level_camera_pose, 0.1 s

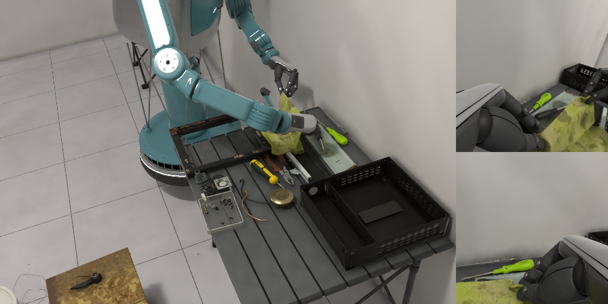R 150 824 1118, 14 77 62, 98 -2 -19, 0, tips 17 42 125, 22 53 126, 4 46 124. L 107 816 1316, -18 62 -76, -97 0 23, 0, tips 13 -43 124, 22 -50 125, 5 -52 126. Camera 906, -6 62 78, 100 10 0
R537706529514577562598498481000t500500500i500500500m500500500 L527704579482562424403500523000t500500500i500500500m500500500

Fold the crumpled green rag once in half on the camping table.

R530706527514577563598498481000t503537479i497473486m502490493 L520706577479564426404499527000t507465481i496522487m500513493
